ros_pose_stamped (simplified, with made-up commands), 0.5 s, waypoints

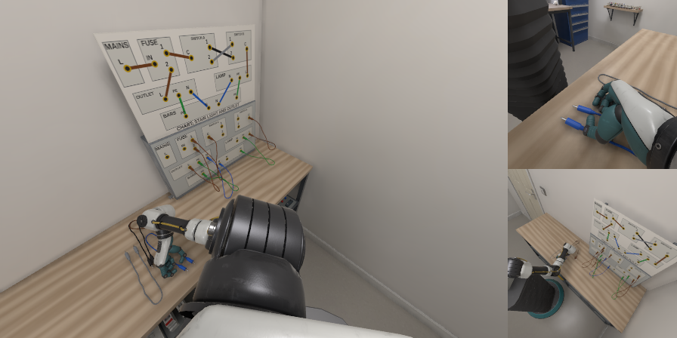R 325 -276 -1, -52 15 -84, 28 96 0, 11, tips 17 28 106, 18 65 108, 7 43 74, -10 40 66, -22 39 59. Base. Head -83 43. Camera 2 -87 750, 9 -73 -68, -99 -13 0
pose: {position: {x: 0.3253, y: -0.2764, z: -0.0007}, orientation: {x: -0.136, y: -0.950, z: -0.038, w: 0.278}}
gripper: {position: 0.0109}
thumb: {thumb_x: 0.0171, thumb_y: 0.0285, thumb_z: 0.1063}
index: {index_x: 0.0177, index_y: 0.0654, index_z: 0.1076}
middle: {middle_x: 0.0065, middle_y: 0.0434, middle_z: 0.0737}
ring: {ring_x: -0.0097, ring_y: 0.0402, ring_z: 0.0658}
little: {little_x: -0.0216, little_y: 0.0395, little_z: 0.0591}
base: {forward: 0.0000, left: 0.0000, turn_left: 0.000}
head: {pan: -1.442, tilt: 0.745}

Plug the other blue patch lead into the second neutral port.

pose: {position: {x: 0.3129, y: -0.2739, z: -0.0027}, orientation: {x: -0.137, y: -0.951, z: -0.037, w: 0.276}}
index: {index_x: 0.0177, index_y: 0.0652, index_z: 0.1076}
middle: {middle_x: 0.0065, middle_y: 0.0434, middle_z: 0.0739}
ring: {ring_x: -0.0097, ring_y: 0.0403, ring_z: 0.0658}
little: {little_x: -0.0212, little_y: 0.0394, little_z: 0.0582}
base: {forward: -0.0001, left: 0.0000, turn_left: 0.000}
